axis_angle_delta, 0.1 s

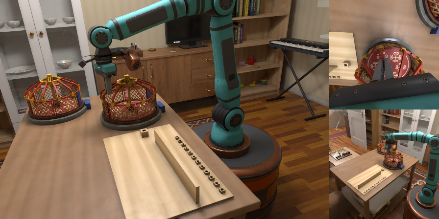R 562 -381 148, 0 0 -100, -43 -90 0, 5. Base. Camera 1317 313 489, -80 -45 -40, -47 88 -6

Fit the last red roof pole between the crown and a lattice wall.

position: 0.0 0.1 0.0; rotation: -0.78 0.62 -0.03 0.1; gripper: 1.8
base: 0.0 0.0 0.0
